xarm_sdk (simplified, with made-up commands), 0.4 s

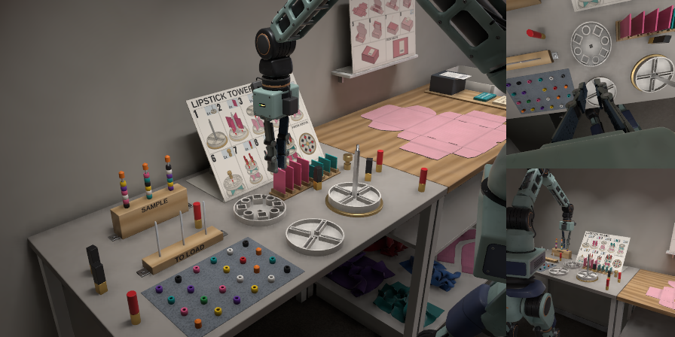R 540 -121 922, -1 1 -100, -31 -95 -1, 20. Base. Camera 148 854 1408, 38 -82 -43, -91 -41 -3
arm.set_servo_cartesian([540.5, -121.4, 922.4, -179.6, 0.7, -17.9])
arm.set_gripper_position(124)
base.move(0.0, 0.0, 0.0)

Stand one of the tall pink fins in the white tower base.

arm.set_servo_cartesian([575.3, -212.7, 899.0, -179.3, 0.1, -22.7])
